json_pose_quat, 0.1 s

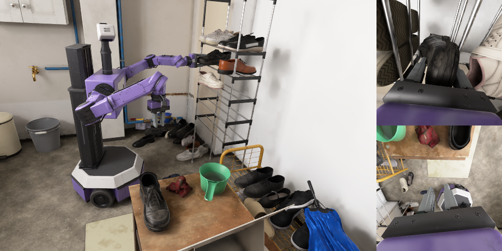R 408 -477 797, 1 1 -100, -87 -50 -2, 25. L 697 244 990, 92 40 3, 3 1 -100, 61. Base. Camera 472 -1487 1277, 7 90 -43, 100 -5 6
{"right": {"position": [0.408, -0.477, 0.797], "rotation": [0.008, -0.866, 0.500, -0.003], "gripper": 0.025}, "left": {"position": [0.697, 0.244, 0.990], "rotation": [0.599, -0.585, 0.380, -0.394], "gripper": 0.061}, "base": [0.000, 0.000, 0.000]}

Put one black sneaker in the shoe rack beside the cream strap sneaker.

{"left": {"position": [0.697, 0.244, 0.992], "rotation": [0.601, -0.583, 0.380, -0.394], "gripper": 0.053}, "base": [0.000, 0.000, 0.001]}
